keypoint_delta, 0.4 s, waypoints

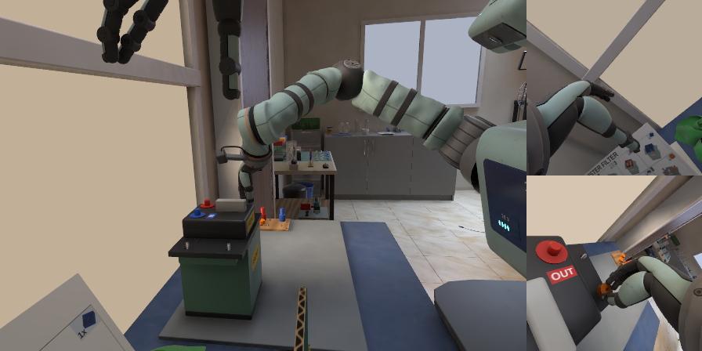R -42 216 695, 1 100 -1, -23 1 97, 13, tips 13 26 105, 20 52 105, 6 52 105. L -71 -31 274, -34 94 5, 93 34 -14, 81, tips 13 10 103, 18 -89 104, 3 -90 105. Base. Camera 413, -1 22 98, 100 4 0

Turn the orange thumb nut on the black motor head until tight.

R500495500518500506480500495i500500500m500502502 L500500501 B500500500
